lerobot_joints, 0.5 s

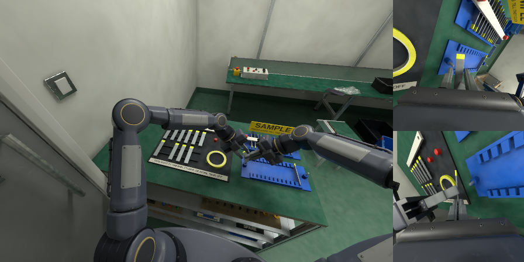R joints 33 33 41 99 1 54 22, 470 -114 108, 0 66 -75, -33 -71 -63, 2. L joints 1 50 35 87 -9 41 46, 498 -98 91, 0 -66 -75, 31 -71 63, 27. Torso joints 498. Base. Camera 53 19 635, 69 17 -70, 24 -97 0
{"right_j1.pos": 32.8, "right_j2.pos": 32.5, "right_j3.pos": 41.4, "right_j4.pos": 98.6, "right_j5.pos": 0.8, "right_j6.pos": 54.1, "right_j7.pos": 22.1, "right_grip.pos": 2, "left_j1.pos": 0.6, "left_j2.pos": 49.5, "left_j3.pos": 34.7, "left_j4.pos": 87.4, "left_j5.pos": -8.8, "left_j6.pos": 40.6, "left_j7.pos": 45.8, "left_grip.pos": 24, "t1.pos": 497.8, "forward.pos": 0.0, "left.pos": 0.0, "turn_left.pos": 0.0}

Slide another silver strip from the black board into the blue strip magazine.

{"right_j1.pos": 35.8, "right_j2.pos": 23.5, "right_j3.pos": 35.4, "right_j4.pos": 101.6, "right_j5.pos": -13.1, "right_j6.pos": 52.5, "right_j7.pos": 12.5, "right_grip.pos": 0, "left_j1.pos": -0.7, "left_j2.pos": 43.1, "left_j3.pos": 26.6, "left_j4.pos": 86.9, "left_j5.pos": -19.4, "left_j6.pos": 44.7, "left_j7.pos": 41.2, "left_grip.pos": 24, "t1.pos": 497.8, "forward.pos": 0.0, "left.pos": 0.0, "turn_left.pos": 0.0}
